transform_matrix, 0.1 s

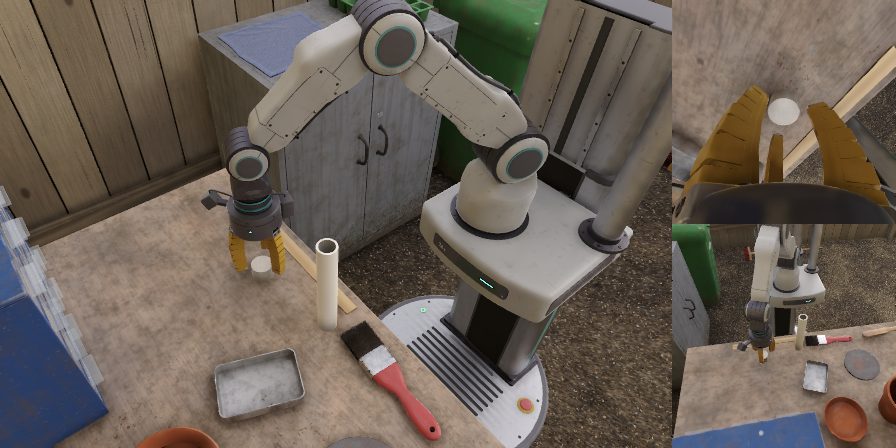R 479 -180 40, 0 0 -100, -68 -73 0, 56. Camera 752 387 752, -44 -56 -71, -79 61 1
matrix: 0.734 -0.680 -0.002 0.479 -0.680 -0.734 0.001 -0.180 -0.002 0.001 -1.000 0.040; gripper: 0.056

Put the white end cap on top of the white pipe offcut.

matrix: 0.733 -0.680 -0.001 0.480 -0.680 -0.733 0.000 -0.181 -0.001 0.001 -1.000 0.018; gripper: 0.055
